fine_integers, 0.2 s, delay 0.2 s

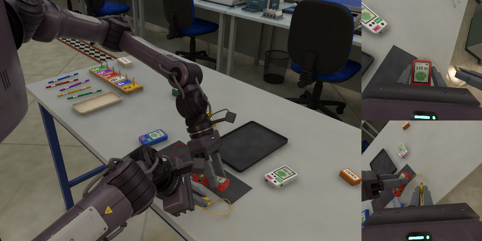R 514 77 91, 54 40 -74, 22 -92 -34, 8. L 552 177 67, 38 -44 -81, -34 -89 31, 49. Camera 530 -456 636, -10 84 -53, 99 12 0
51420,7720,9132,-26064,-1523,-8404,760,55154,17691,6690,26383,-3701,6448,4929

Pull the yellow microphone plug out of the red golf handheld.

52230,8136,8719,-26340,-1858,-8327,28,46181,21797,6490,25080,-10647,5685,3938
